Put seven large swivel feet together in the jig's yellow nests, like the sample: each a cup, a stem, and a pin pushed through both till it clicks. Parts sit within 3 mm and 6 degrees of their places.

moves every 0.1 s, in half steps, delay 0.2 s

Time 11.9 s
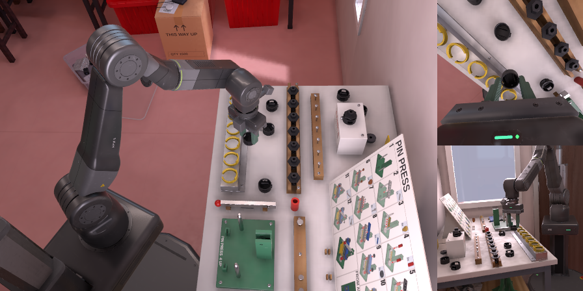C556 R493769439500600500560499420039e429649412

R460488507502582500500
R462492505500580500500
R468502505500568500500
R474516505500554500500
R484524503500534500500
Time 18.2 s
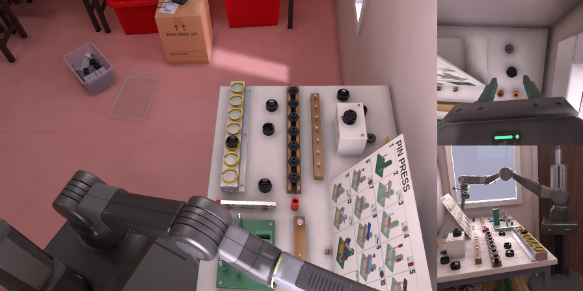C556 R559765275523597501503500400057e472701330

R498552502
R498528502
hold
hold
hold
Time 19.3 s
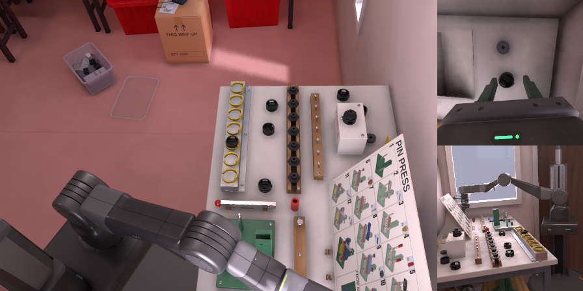C556 R560780274524597501503500400057e473704330

R492510510
R489520518
R491524516
R494522508
R498514502
R500504502498500500460
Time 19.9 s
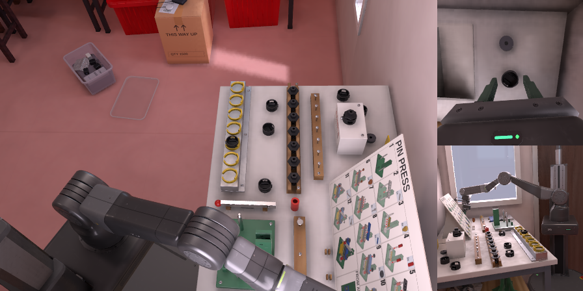C556 R558785276524597501503500400057e473702331

R498500502498500500460
R498498502500500500460
hold
R498498502500500500460
R498500502500500500490
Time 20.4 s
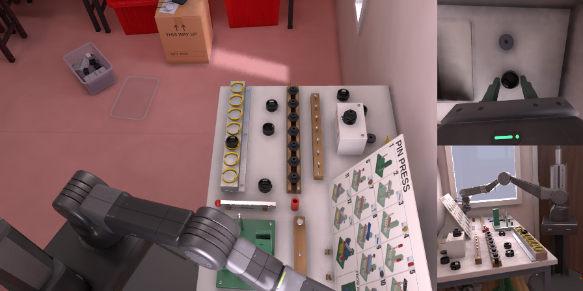C556 R558786276524597501503500400039e473703331

R498496502500500500490
R498476502500500500490
R496452506
R491430516500504500500
R483420529500506500500
R472416551500510500500
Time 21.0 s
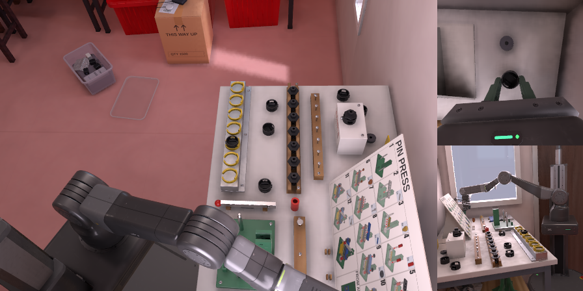C556 R558779277524597501503500400039e471697332

R458420571500514500500
R447428590500518500500
R441436602500520500500
R440440606500522502500
R438442604500522502500
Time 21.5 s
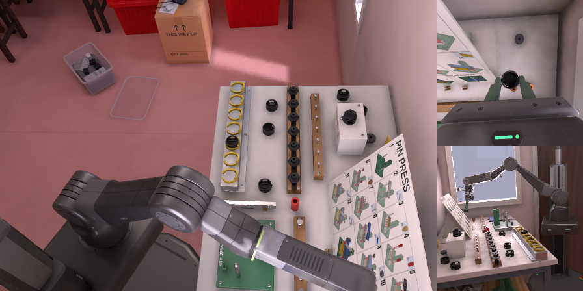C556 R548759294525597497490500400039e458669347

R438446606500522502500
R438448608500520500500
R438456610502522500500
R436466610502522502500
R434478612500522502500
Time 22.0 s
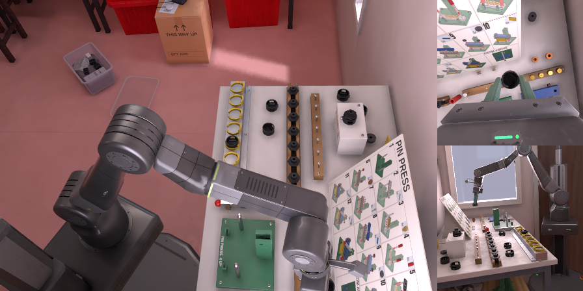C556 R531744323524597492470500405039e438648365

R434488614500524502500
R432500616500524500500
R434512614502524500500
R434524612502522500500
R436532610502522500500
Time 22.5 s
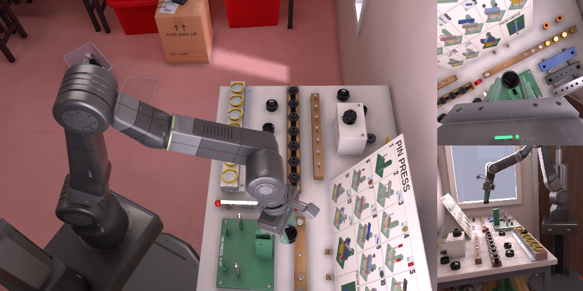C556 R513741353521597487450499413039e420639378

R436542610502522502500
R438550608502522502500
R440554606500522500500
R440556604500522500500
R440556604502522500500
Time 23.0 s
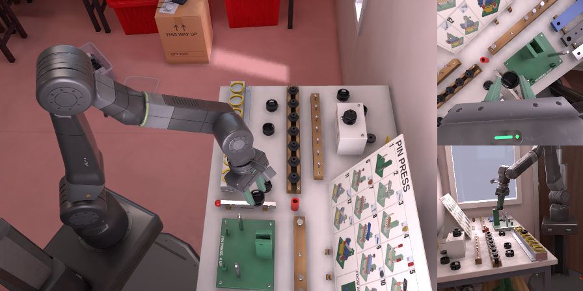C556 R494753385518597483432499427039e413638388

R441556602502520500500
R449554590502518500500
R458548571502514502500
R473538543502510502500
R487528518
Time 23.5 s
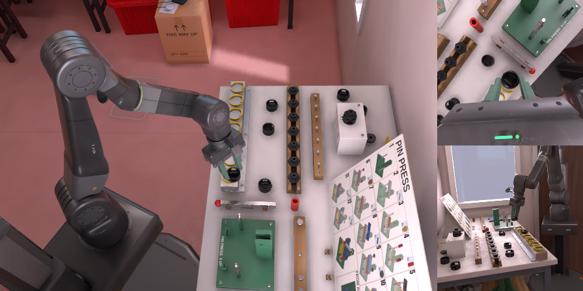C556 R480766408515597480421500439039e416640400

R496514506
R500504502
hold
hold
hold
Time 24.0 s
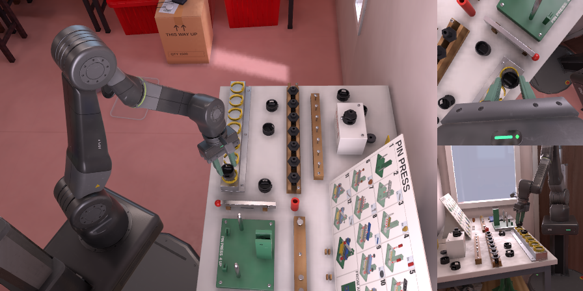C556 R478772412514597480419499442039e418642403

hold
R500500496
hold
R498500498
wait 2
R500508502
R502516502
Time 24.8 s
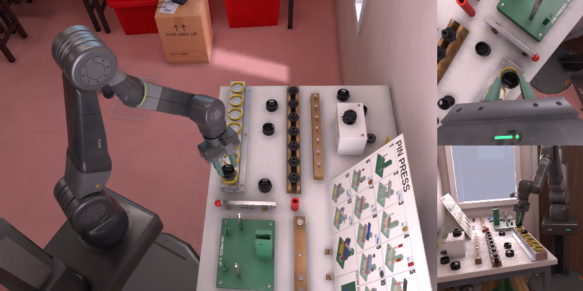C556 R478772412514597480419499442039e418642403

R504514500500498498500
R502510496
R498512498
R498514500
R498512500
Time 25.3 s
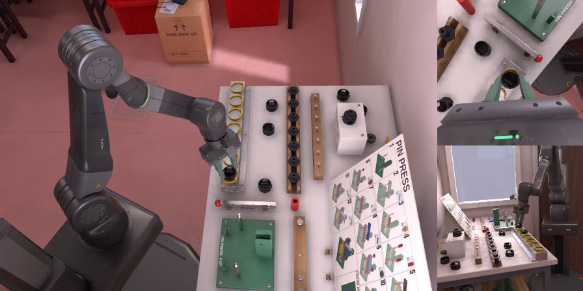C556 R479775412515597480419500441039e421643405

hold
hold
R498500500500500500510
hold
hold
hold
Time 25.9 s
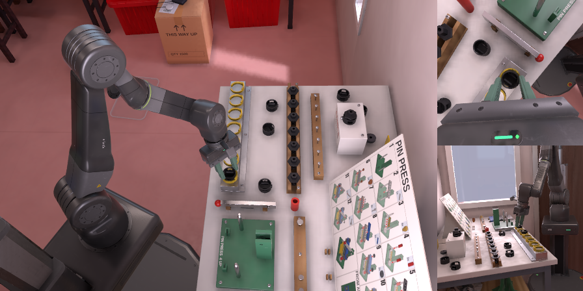C556 R479777412515597480419500441044e422644406

R498490498
R498474498
R498460494506500504507
R497456484512498510500
R497462474518494513500
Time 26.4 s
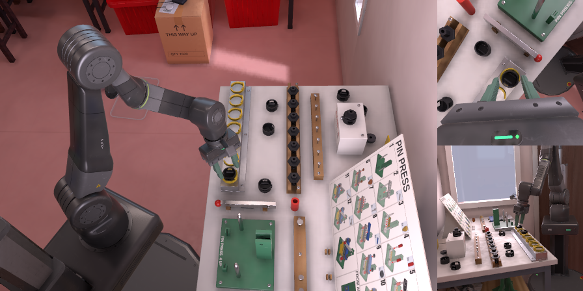C556 R479772411514597482419500441056e418642403

R495476468523492517500
R495486472521494515500
R497494482514496512500
R498498492508496506500
R498500496
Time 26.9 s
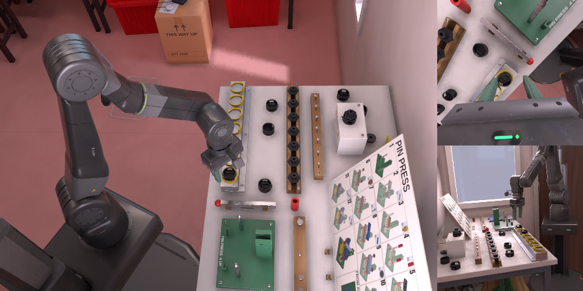C556 R478766405501600499422501437056e416639393

hold
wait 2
B502501500
B508504500
B518507500
B527511500
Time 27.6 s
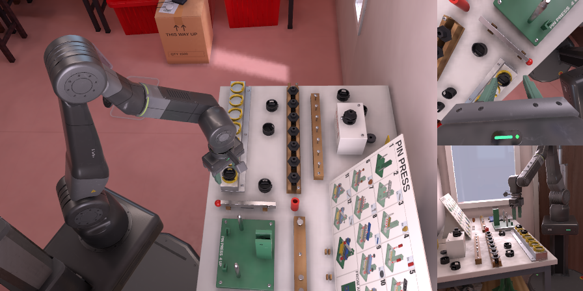C556 R478766405501600501423501436056e416639394

B535515500
B543518499
B550520499
B555523499
B559525499
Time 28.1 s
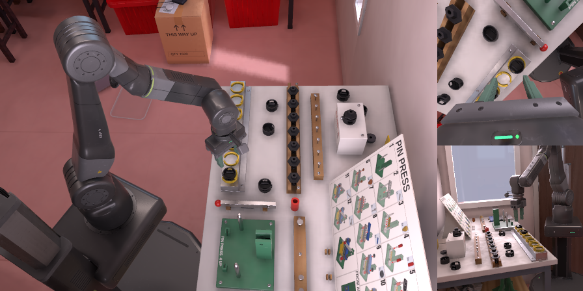C556 R481766427501600500423501436056e420639416

B562526499
B563526500
B563527500
B562526499
B560525499
